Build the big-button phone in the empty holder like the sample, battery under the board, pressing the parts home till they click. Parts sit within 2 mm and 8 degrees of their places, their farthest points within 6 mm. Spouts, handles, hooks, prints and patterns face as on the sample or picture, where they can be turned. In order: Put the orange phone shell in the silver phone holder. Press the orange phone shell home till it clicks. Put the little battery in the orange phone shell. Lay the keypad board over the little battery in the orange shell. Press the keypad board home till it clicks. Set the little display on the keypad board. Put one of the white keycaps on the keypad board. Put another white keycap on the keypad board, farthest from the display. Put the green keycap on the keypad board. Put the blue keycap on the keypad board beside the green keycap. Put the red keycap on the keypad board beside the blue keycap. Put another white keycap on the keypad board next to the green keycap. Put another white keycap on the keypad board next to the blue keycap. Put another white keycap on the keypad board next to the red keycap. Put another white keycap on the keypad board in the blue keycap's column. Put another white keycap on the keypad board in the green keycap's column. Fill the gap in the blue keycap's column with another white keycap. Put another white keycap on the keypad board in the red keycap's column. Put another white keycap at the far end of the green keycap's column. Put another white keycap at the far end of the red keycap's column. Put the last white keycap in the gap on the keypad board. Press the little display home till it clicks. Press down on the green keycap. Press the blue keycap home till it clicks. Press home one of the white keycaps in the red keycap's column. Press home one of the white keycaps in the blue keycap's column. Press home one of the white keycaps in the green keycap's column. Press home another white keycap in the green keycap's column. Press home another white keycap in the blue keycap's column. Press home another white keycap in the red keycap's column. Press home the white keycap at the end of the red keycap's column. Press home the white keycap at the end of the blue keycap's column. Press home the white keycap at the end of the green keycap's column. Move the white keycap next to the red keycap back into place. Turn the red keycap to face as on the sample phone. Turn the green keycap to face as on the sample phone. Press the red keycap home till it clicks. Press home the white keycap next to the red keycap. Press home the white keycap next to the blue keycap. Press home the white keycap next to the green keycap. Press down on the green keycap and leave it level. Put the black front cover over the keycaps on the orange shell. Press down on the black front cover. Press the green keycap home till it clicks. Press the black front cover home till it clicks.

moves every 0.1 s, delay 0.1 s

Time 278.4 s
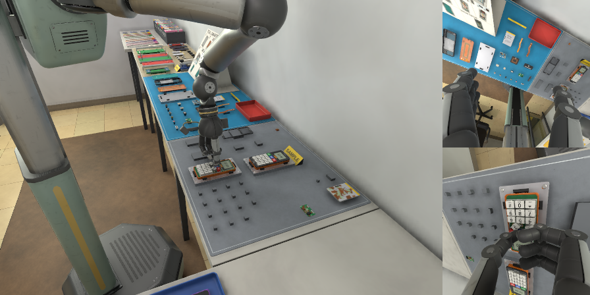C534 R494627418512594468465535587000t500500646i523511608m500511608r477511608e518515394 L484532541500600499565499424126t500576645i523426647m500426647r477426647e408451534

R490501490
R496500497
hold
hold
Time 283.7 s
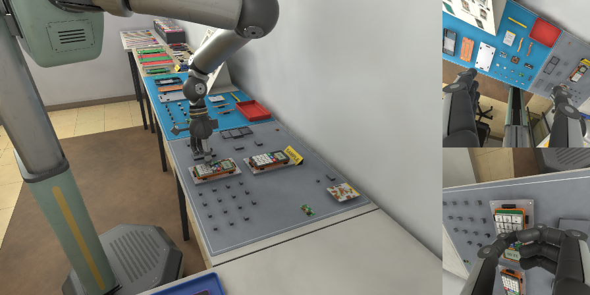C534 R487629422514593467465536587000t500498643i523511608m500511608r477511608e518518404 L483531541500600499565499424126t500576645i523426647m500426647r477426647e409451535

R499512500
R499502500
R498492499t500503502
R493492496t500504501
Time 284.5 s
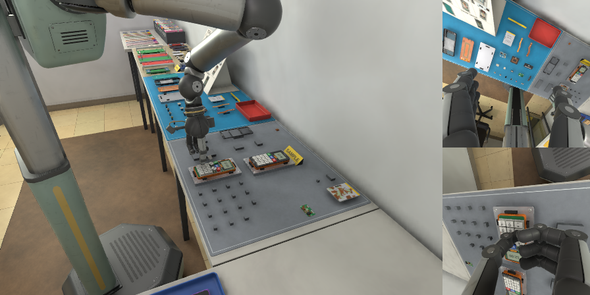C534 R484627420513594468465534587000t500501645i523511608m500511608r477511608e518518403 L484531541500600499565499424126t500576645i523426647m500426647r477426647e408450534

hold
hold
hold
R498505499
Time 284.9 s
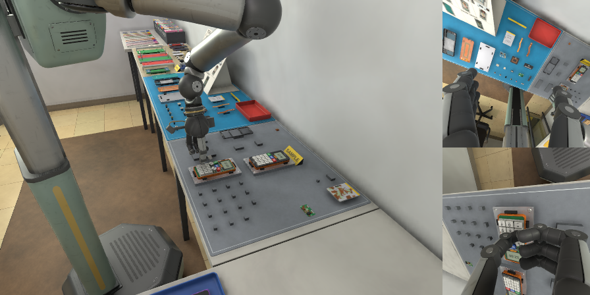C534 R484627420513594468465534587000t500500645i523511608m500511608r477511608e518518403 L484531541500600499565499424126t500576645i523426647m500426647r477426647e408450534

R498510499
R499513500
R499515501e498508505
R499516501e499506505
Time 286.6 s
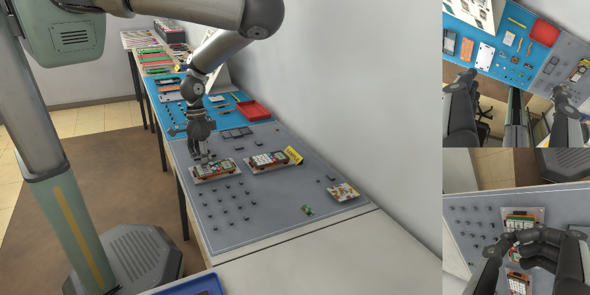C534 R485627416513594468465534587000t500501646i523511608m500511608r477511608e518517398 L484531540500600499565499424126t500576645i523426647m500426647r477426647e408450534

hold
hold
R499505499
R499511499
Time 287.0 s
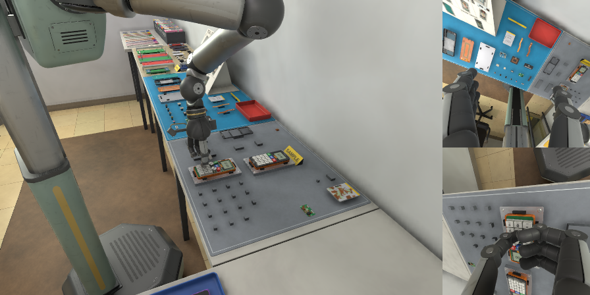C534 R485627416513594468465534587000t500500645i523511608m500511608r477511608e518517399 L484532541500600499565499424126t500576645i523426647m500426647r477426647e408451534

R498513500
R498516501
R498516500
Rt500501502
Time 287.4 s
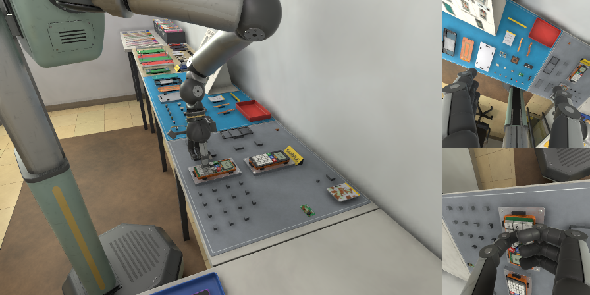C534 R485629416514594468465535587000t500499643i523511608m500511608r477511608e518518399 L483531541500600499565499424126t500576645i523426647m500426647r477426647e409451534

Rt500501503
hold
hold
R499502499
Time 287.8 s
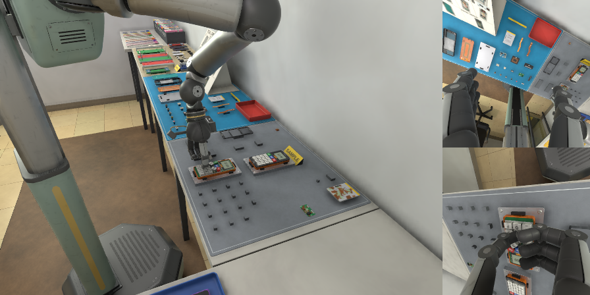C534 R485629416514594467465535587000t500498643i523511608m500511608r477511608e518518399 L483532541500600499565499424126t500576645i523426647m500426647r477426647e409451534

R499491498t500501504e501492496
R502492490t500503502
R503496486t500502500
R501499489t500501498
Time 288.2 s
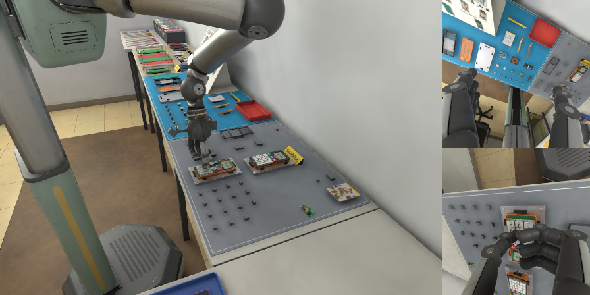C534 R486627415513594468465534587000t500499647i523511608m500511608r477511608e518516397 L484532541500600499565499424126t500576645i523426647m500426647r477426647e408451534

hold
hold
R499500501
hold
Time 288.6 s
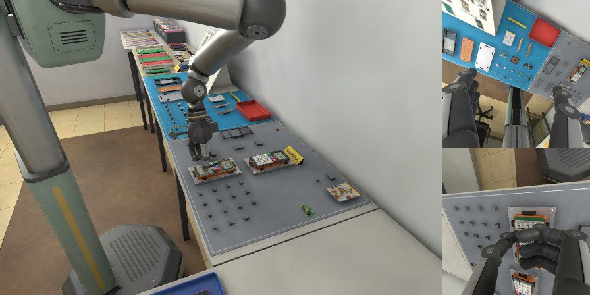C534 R487627412513594468465534587000t500500645i523511608m500511608r477511608e518516393 L484531540500600499565499424126t500576645i523426647m500426647r477426647e408450534

hold
R499505500
R498510500
R498513500
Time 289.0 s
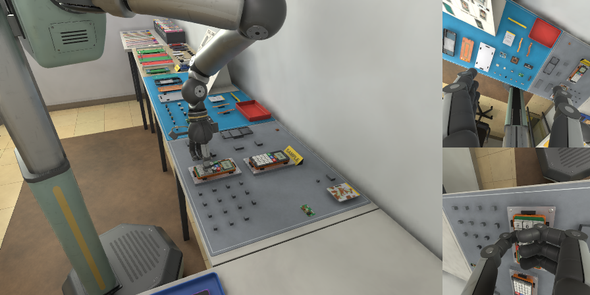C534 R487628412512594468465534587000t500500645i523511608m500511608r477511608e518516393 L484531541500600499565499424126t500576645i523426647m500426647r477426647e408451534

R499516500
R499516500
Rt500501502
Rt500501503
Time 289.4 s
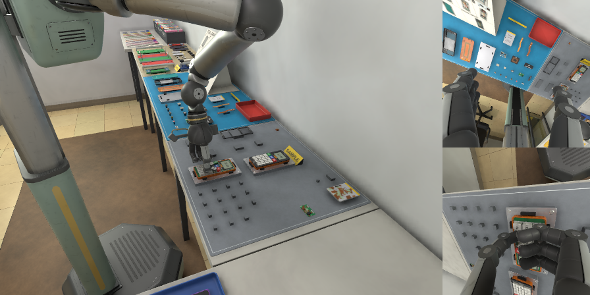C534 R487629412514594467465535587000t500498643i523511608m500511608r477511608e518517394 L483531541500600499565499424126t500576645i523426647m500426647r477426647e409451535

Rt500501503
R499513500
R499502500t500501504
R498491499
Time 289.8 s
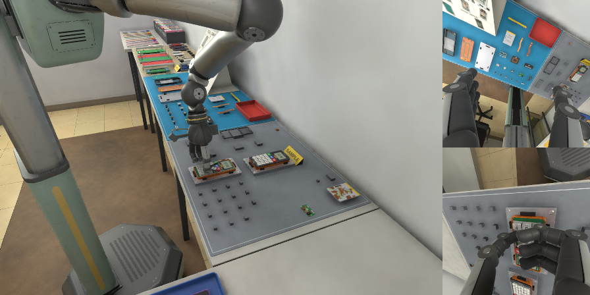C534 R487629412513594467465535587000t500498643i523511608m500511608r477511608e518518394 L483532541500600499565499424126t500576645i523426647m500426647r477426647e409451534

R493492496t500503502
R487496495t500502500e500499505
R488499496t500502498
Rt500501498
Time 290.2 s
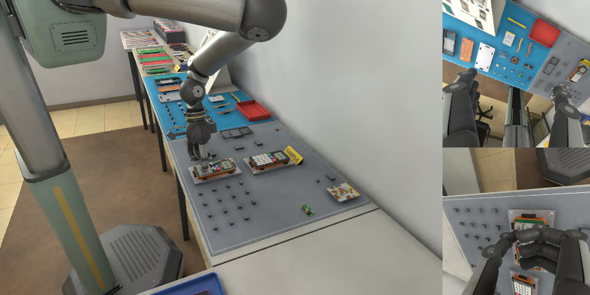C534 R485627411512594468465534587000t500500647i523511608m500511608r477511608e518517394 L484532541500600499565499424126t500576645i523426647m500426647r477426647e408451534

Rt500500499
hold
hold
hold
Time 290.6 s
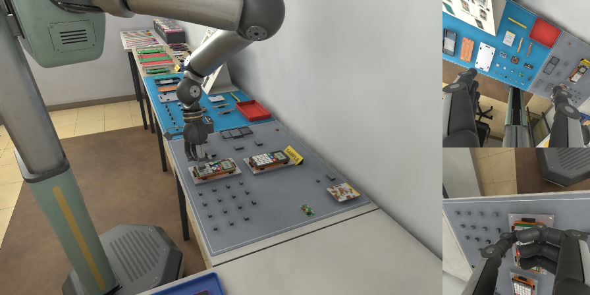C534 R484627411513594468465534587000t500501645i523511608m500511608r477511608e518517395 L484531541500600499565499424126t500576645i523426647m500426647r477426647e408450534

R499505500
R498510500
R498513500
R498516500
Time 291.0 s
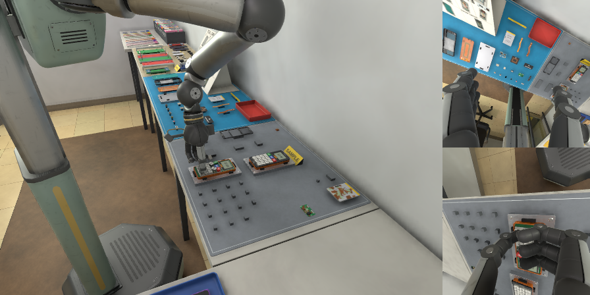C534 R484628411513594468465535587000t500500645i523511608m500511608r477511608e518518395 L484531541500600499565499424126t500576645i523426647m500426647r477426647e408450535

R499516500
hold
Rt500501502
Rt500501503
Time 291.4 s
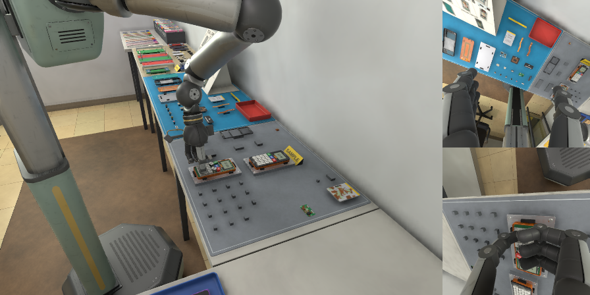C534 R484629411514594467465535587000t500499643i523511608m500511608r477511608e518518395 L483531541500600499565499424126t500576645i523426647m500426647r477426647e409451535

hold
R499513500
R498502500
R498492501t500501504
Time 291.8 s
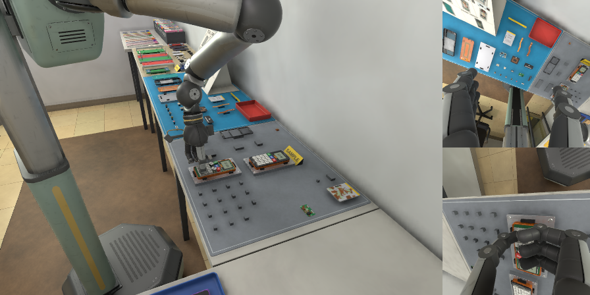C534 R484629411513594468465535587000t500498644i523511608m500511608r477511608e518518395 L483532541500600499565499424126t500576645i523426647m500426647r477426647e409451534

R496492506t500503502
R492496512t500502500
R492499510t500501498
hold
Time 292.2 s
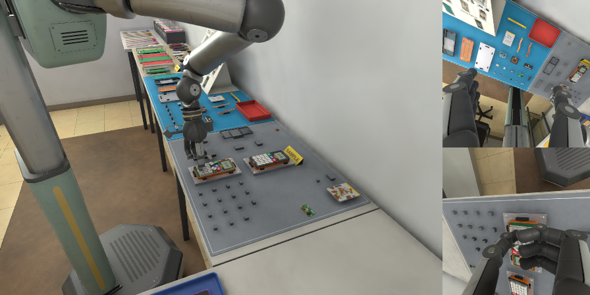C534 R482627415512594468465534587000t500500647i523511608m500511608r477511608e518518398 L484531540500600499565499424126t500576645i523426647m500426647r477426647e408451534

hold
hold
hold
R499500500
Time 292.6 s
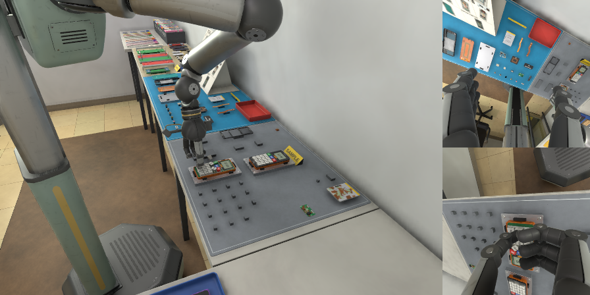C534 R482627415513594468465534587000t500500645i523511608m500511608r477511608e518518399 L484531541500600499565499424126t500576645i523426647m500426647r477426647e408450534

R499500500
hold
R499500500
hold
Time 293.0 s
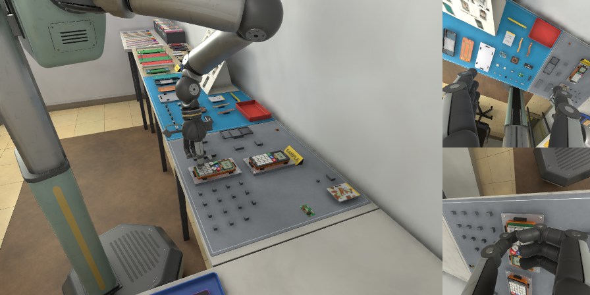C534 R482627415513594468465534587000t500500645i523511608m500511608r477511608e518518399 L484531541500600499565499424126t500576645i523426647m500426647r477426647e408450535

hold
hold
R498505500
R498510500
R499513500
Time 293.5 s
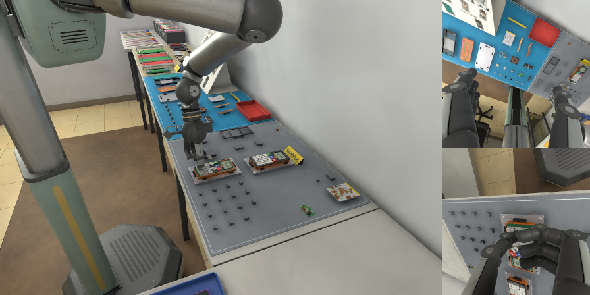C534 R482628415513594468465534587000t500500645i523511608m500511608r477511608e518519399 L484531541500600499565499424126t500576645i523426647m500426647r477426647e408450534

R498516500
R499517500
R499516500t500501502e499506504
Rt500501503e499506503
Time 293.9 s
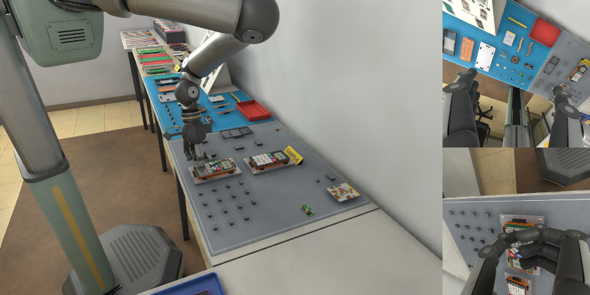C534 R482629415514594467465535587000t500498643i523511608m500511608r477511608e518520400 L483531541500600499565499424126t500576645i523426647m500426647r477426647e409451535

Rt500501503
hold
R499515499t500502504
R499505499
R499493500
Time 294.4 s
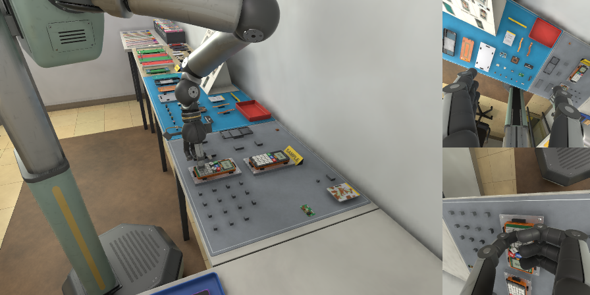C534 R482629415514593467465535587000t500498643i523511608m500511608r477511608e518519401 L483532541500600499565499424126t500576645i523426647m500426647r477426647e409451534

R497493504t500505501
R493497512t500503499
R492499511t500501498
R495499505
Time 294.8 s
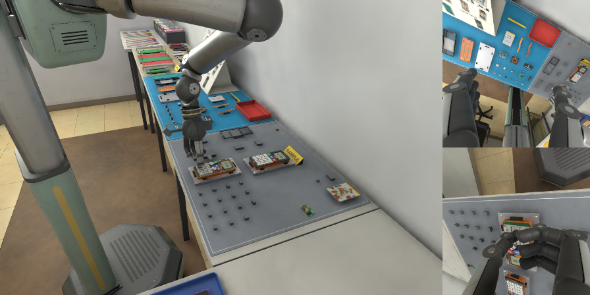C534 R481627418513594468465534587000t500501647i523511608m500511608r477511608e518519403 L484532540500600499565499424126t500576645i523426647m500426647r477426647e408451534

hold
Rt500499500
hold
hold
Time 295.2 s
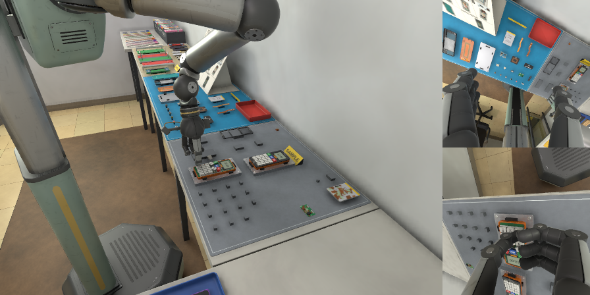C534 R480627419513594468465534587000t500501645i523511608m500511608r477511608e518519405 L484531541500600499565499424126t500576645i523426647m500426647r477426647e408450534

R499505500
R499510500
R498513500
R498517500
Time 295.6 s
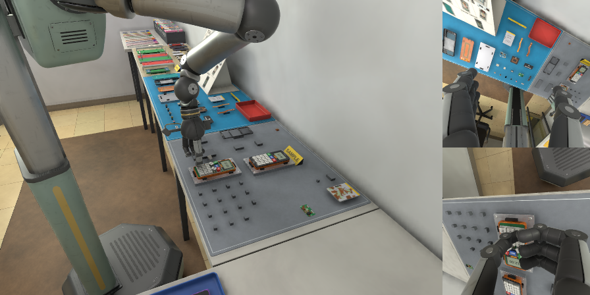C534 R481628419513594468465535587000t500500644i523511608m500511608r477511608e518520405 L484531541500600499565499424126t500576645i523426647m500426647r477426647e408450534

R498517500
Rt500501502
Rt500501503
Rt500501503
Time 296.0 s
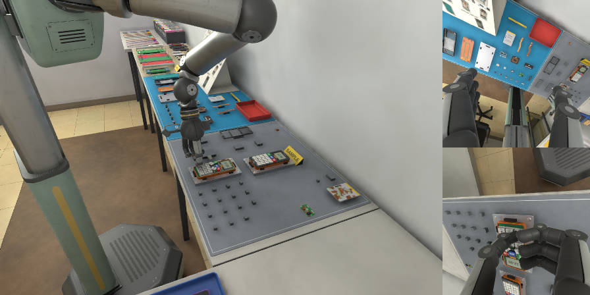C534 R481629419514594467465535587000t500498643i523511608m500511608r477511608e518521405 L483531541500600499565499424126t500576645i523426647m500426647r477426647e409451535

hold
R499515499
R499507499t500501504
R499498499
R506494498504500502500t500503503
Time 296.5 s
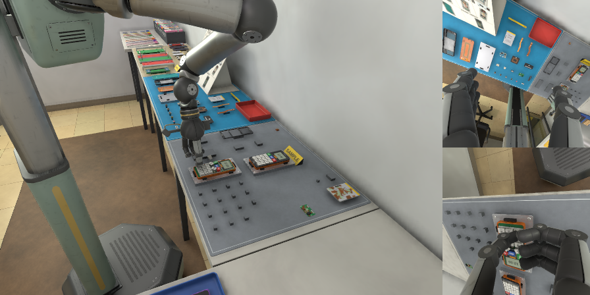C534 R481629419513594468465535587000t500498645i523511608m500511608r477511608e518520405 L483532541500600499565499424126t500576645i523426647m500426647r477426647e409451534

R514492498509500503500t500503501e502481458
R521492499513500505500t500502499
R525494500516500506500t500500498e488484421
R526496500515500505500e482493422
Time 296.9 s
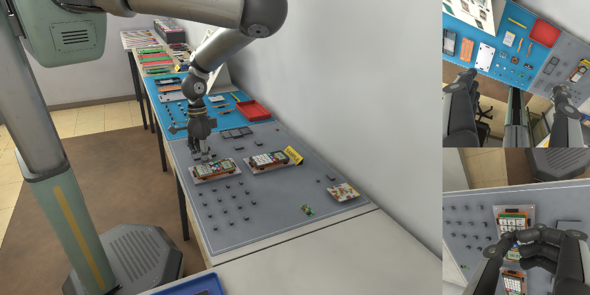C534 R486626419508597478464523590000t500501647i523511608m500511608r477511608e518514388 L484531541500600499565499424126t500576645i523426647m500426647r477426647e408450534

R523497500513500504500t500499499
R516498501509500503500
R510499502506499502500
R504499502
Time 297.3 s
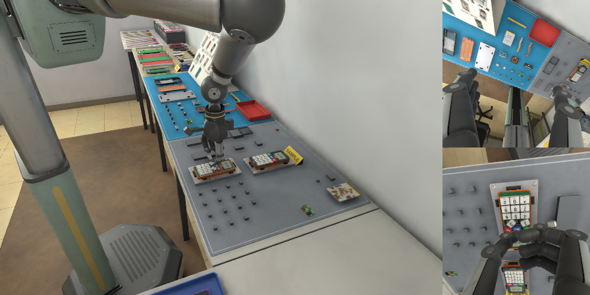C534 R496625420501600497464503593000t500500645i523511608m500511608r477511608e510511362 L484531540500600499565499424126t500576645i523426647m500426647r477426647e408451534

R500499500501500500500
hold
R498500499
hold
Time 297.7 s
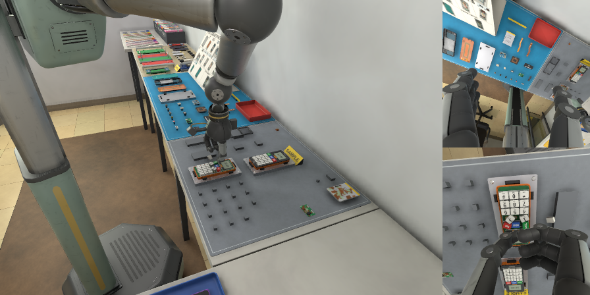C534 R497625420500600500463500593000t500500645i523511608m500511608r477511608e509511360 L484532541500600499565499424126t500576645i523426647m500426647r477426647e408451535

hold
R498500501
R497499501
hold
